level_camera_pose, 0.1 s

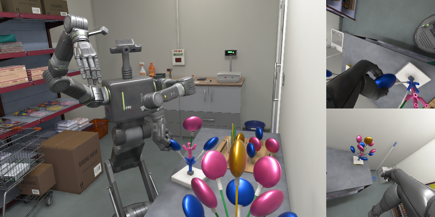R -265 139 935, 0 100 1, 48 1 -88, 96, tips 15 -12 123, 21 106 124, 4 106 125, -13 107 122, -28 104 102. L 6 484 1091, 64 72 27, 48 -65 59, 30, tips 17 -22 125, 22 -67 126, 5 -67 125, -10 -40 66, -22 -39 60. Base. Camera 1547, -2 28 96, 100 6 0
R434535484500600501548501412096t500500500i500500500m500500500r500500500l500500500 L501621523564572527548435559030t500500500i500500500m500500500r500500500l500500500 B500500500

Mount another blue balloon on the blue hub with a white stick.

L502622523564572528549435558015t500490499i500505499m500504499
